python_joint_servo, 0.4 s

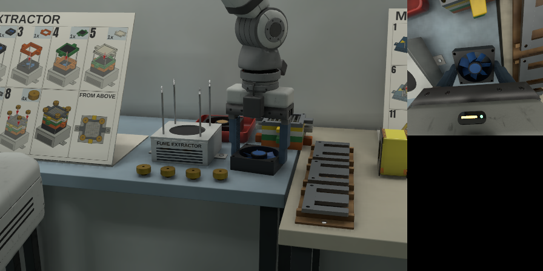R joints 56 41 104 0 35 -35, 361 -443 824, 0 0 -100, -36 -93 0, 79. Torso joints 483. Base. Camera -553 -398 1141, 95 6 -30, 6 -100 -1
arm.servo_j([0.972, 0.722, 1.809, -0.003, 0.613, -0.604])
arm.gripper.move(0.079)
torso.move(0.483)
base.move(0.000, 0.000, 0.000)

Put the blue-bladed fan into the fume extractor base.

arm.servo_j([0.972, 0.685, 1.808, -0.004, 0.650, -0.603])
arm.gripper.move(0.069)
